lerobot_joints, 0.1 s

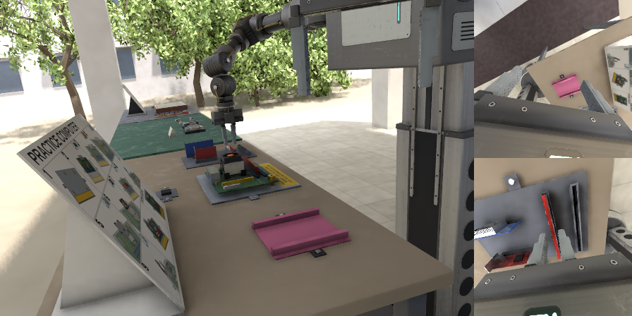R joints 90 81 -121 114 -62 -12 38, 327 -521 54, 0 0 -100, -99 13 0, 21. L joints 127 44 -127 104 -75 23 8, 511 370 303, 0 0 -100, 69 -73 0, 110. Torso joints 782. Base. Camera 779 663 334, -36 -90 -26, -91 40 -11
{"right_j1.pos": 90.4, "right_j2.pos": 81.1, "right_j3.pos": -120.9, "right_j4.pos": 114.1, "right_j5.pos": -61.9, "right_j6.pos": -12.0, "right_j7.pos": 37.6, "right_grip.pos": 19, "left_j1.pos": 127.2, "left_j2.pos": 43.7, "left_j3.pos": -127.1, "left_j4.pos": 103.6, "left_j5.pos": -74.5, "left_j6.pos": 23.0, "left_j7.pos": 7.7, "left_grip.pos": 100, "t1.pos": 782.0, "forward.pos": 0.0, "left.pos": 0.0, "turn_left.pos": 0.0}

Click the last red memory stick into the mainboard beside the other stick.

{"right_j1.pos": 87.8, "right_j2.pos": 80.0, "right_j3.pos": -121.6, "right_j4.pos": 112.6, "right_j5.pos": -58.6, "right_j6.pos": -12.8, "right_j7.pos": 37.2, "right_grip.pos": 19, "left_j1.pos": 127.2, "left_j2.pos": 43.7, "left_j3.pos": -127.1, "left_j4.pos": 103.6, "left_j5.pos": -74.5, "left_j6.pos": 23.0, "left_j7.pos": 7.7, "left_grip.pos": 100, "t1.pos": 782.1, "forward.pos": 0.1, "left.pos": 0.0, "turn_left.pos": 0.0}
